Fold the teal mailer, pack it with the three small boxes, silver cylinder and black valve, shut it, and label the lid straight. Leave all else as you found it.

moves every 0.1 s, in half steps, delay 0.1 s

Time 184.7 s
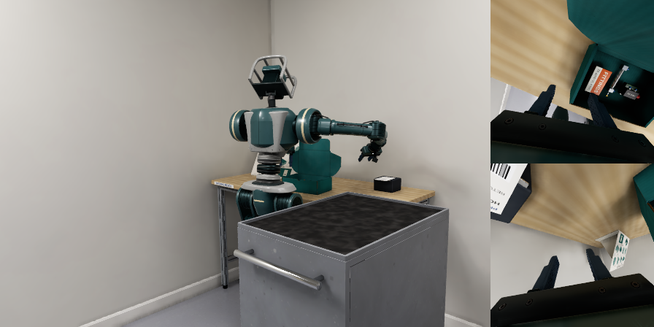C508 R684584853485560578402501481052e665532742 L566595877500600499583500444062e493540895

B499503496
B497509489
B495517479
B493524470
B492529463
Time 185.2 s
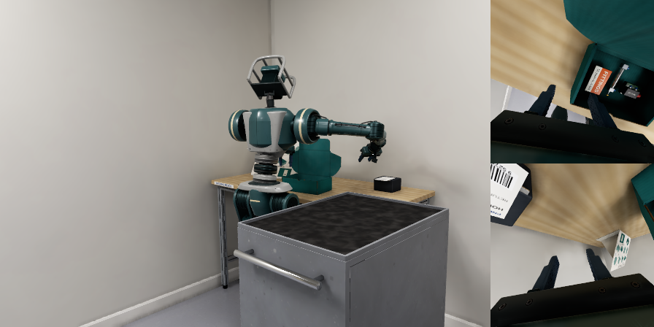C508 R683584849487560579401500484052e660532739 L566595878500600499581500441062e493540898

B492532459
B492533457
B492532459
B492528464
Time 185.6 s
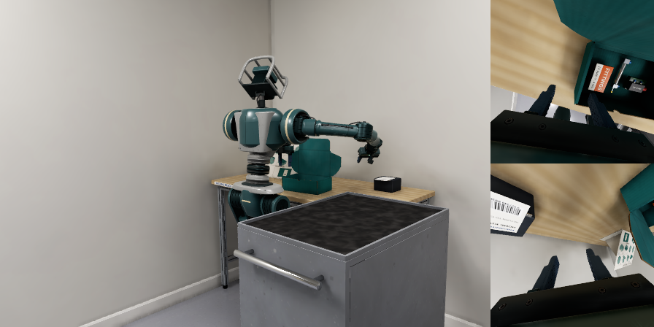C508 R678584836497560580400500495052e643532730 L565595879500600499573500432062e495540907

B494523471
B496516480
B498508490
hold
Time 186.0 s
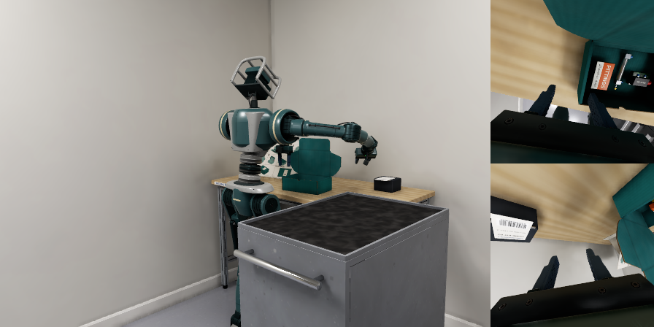C508 R673584828504560580400501504052e629532725 L564595880500600499567500426062e497540914

hold
hold
hold
hold
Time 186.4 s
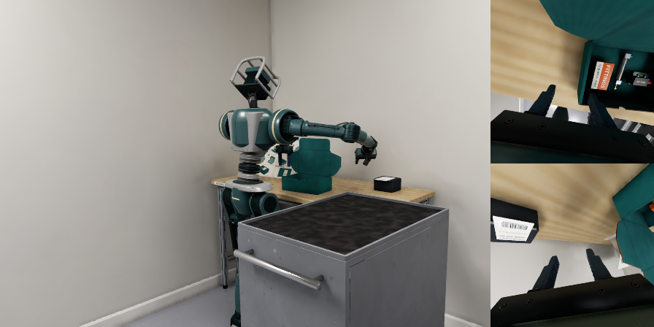C508 R673584827504560580400500505052e628532724 L564595879500600499567500426062e497540914

hold
R491496507 L496500498496492498490
R479492514 L490498499492480497500
R468492523 L482498500487464493500
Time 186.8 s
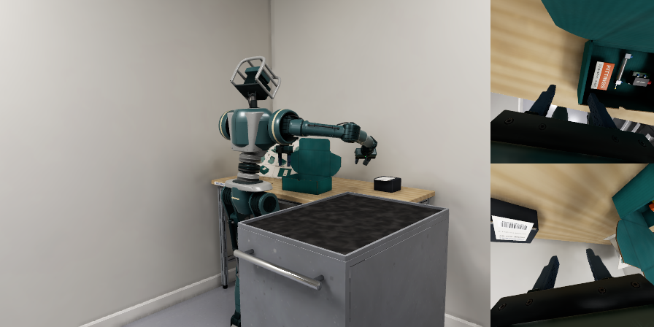C508 R672584828504560580400500505052e628532724 L564595879500600498568499427057e497540915

R461496530498502500500 L478498500483450490500
R463502528 L478498502479442486500
R474506521 L480498506477440486500
R487506509 L485498510475438486500
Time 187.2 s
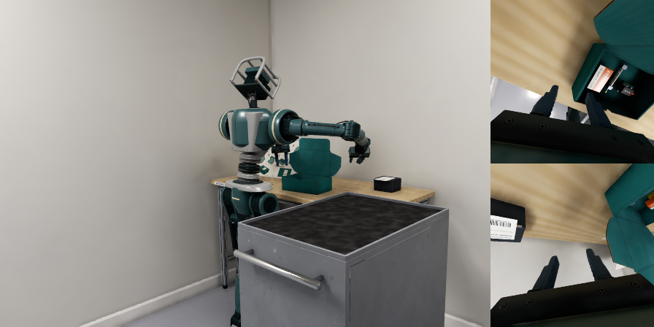C508 R665583833505560580400500506052e629530726 L560594880509599488588486454052e485541916

L489500515474438484500
L494500519476438484500
L496498522476438484500
L501498528474438482500
